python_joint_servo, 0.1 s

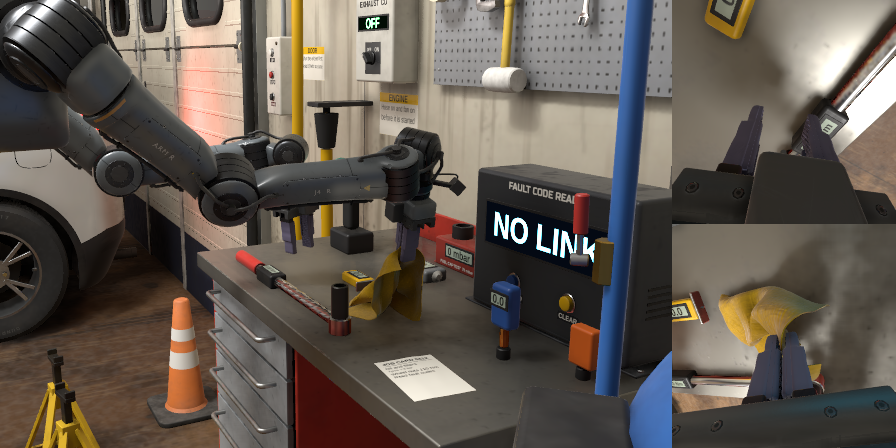R joints 44 -4 34 63 -48 -105 -147, 640 -287 134, 10 23 -97, -15 -96 -25, 6. L joints 38 -11 -15 60 -25 -95 -37, 615 34 88, 10 2 -99, -98 -16 -10, 42. Torso joints 549. Base. Camera -269 -1281 493, 58 78 -22, 80 -60 0
right.servo_j([0.767, -0.073, 0.590, 1.095, -0.835, -1.824, -2.565])
right.gripper.move(0.006)
left.servo_j([0.667, -0.190, -0.260, 1.045, -0.436, -1.650, -0.654])
left.gripper.move(0.042)
torso.move(0.549)
base.move(0.000, 0.000, 0.000)

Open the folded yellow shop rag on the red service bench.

right.servo_j([0.749, 0.023, 0.585, 0.970, -0.836, -1.707, -2.599])
right.gripper.move(0.000)
